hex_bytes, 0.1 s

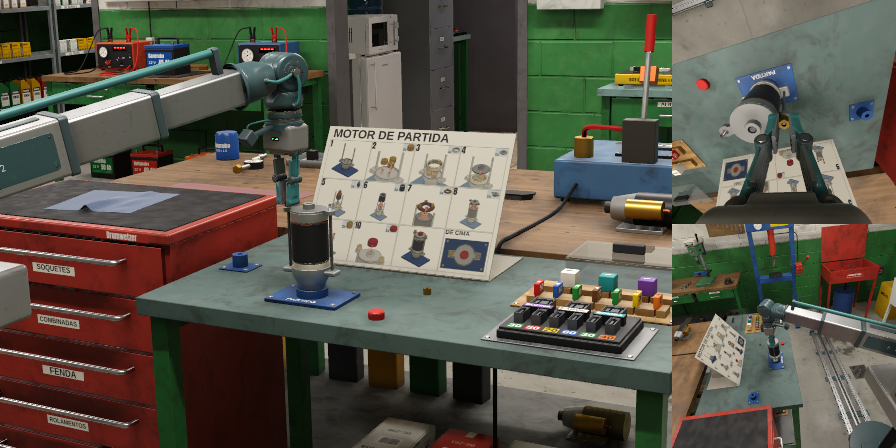R -102 409 2014, 0 100 0, -75 0 66, 12. Base. Camera 1480, -1 22 97, 100 3 0

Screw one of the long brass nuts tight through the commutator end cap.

800800800800800800B7D800800800
